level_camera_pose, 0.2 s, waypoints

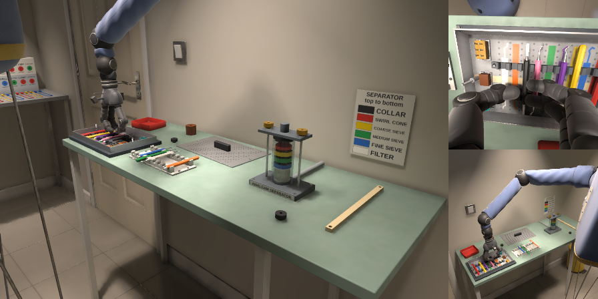R -430 373 1323, 6 100 -6, -71 9 70, 9, tips 0 -17 158, 15 15 160, -15 15 160. Base. Camera 1267, 0 32 95, 100 0 0
R392593581506600494429509570009t500500500i500500500m500500500 B500500500

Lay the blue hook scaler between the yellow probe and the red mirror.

R397588576507600494429510570012t500499500i500502500m500502500
